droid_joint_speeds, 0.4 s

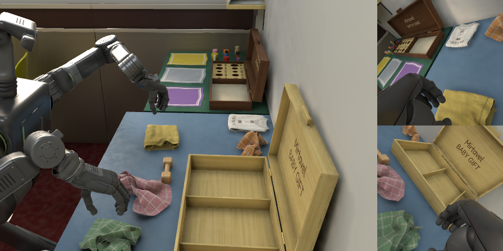R joints 108 82 -75 126 -89 74 -157, 424 -296 972, 0 0 -100, 92 39 0, 42, tips 15 18 124, 21 75 125, 4 75 125, -12 76 121, -28 78 109. L joints 125 58 -101 122 73 -107 111, 457 301 952, 0 -1 -100, -59 -80 1, 27, tips 15 -26 125, 21 -68 125, 4 -68 125, -13 -69 122, -27 -71 109. Torso joints 182. Base. Camera 690 -968 1561, -8 88 -47, 100 9 -1

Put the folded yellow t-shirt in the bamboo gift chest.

[0.01, 0.00, 0.01, 0.00, 0.01, 0.02, 0.00, 0.57, 0.000, 0.000, 0.000, 0.000, 0.000, 0.000, 0.000, 0.000, 0.000, 0.000, 0.000, 0.000, 0.000, 0.000, 0.000, 0.13, 0.08, -0.34, -0.14, 0.10, 0.00, 0.45, 0.71, 0.000, 0.000, 0.000, 0.000, 0.000, 0.000, 0.000, 0.000, 0.000, 0.000, 0.000, 0.000, 0.000, 0.000, 0.000, -0.005, 0.000, 0.000, 0.000]
